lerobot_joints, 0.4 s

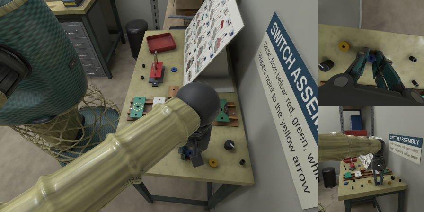R joints 120 61 60 112 -79 -82 -31, 679 -346 20, 0 -1 -100, -97 23 0, 20. Torso joints 426. Camera 643 -550 521, -11 59 -80, 99 7 -8
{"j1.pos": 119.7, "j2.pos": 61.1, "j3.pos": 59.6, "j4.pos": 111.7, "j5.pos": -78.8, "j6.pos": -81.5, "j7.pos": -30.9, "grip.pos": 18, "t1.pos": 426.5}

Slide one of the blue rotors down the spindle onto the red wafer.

{"j1.pos": 120.2, "j2.pos": 61.3, "j3.pos": 61.0, "j4.pos": 111.5, "j5.pos": -78.0, "j6.pos": -83.2, "j7.pos": -30.8, "grip.pos": 14, "t1.pos": 427.2}
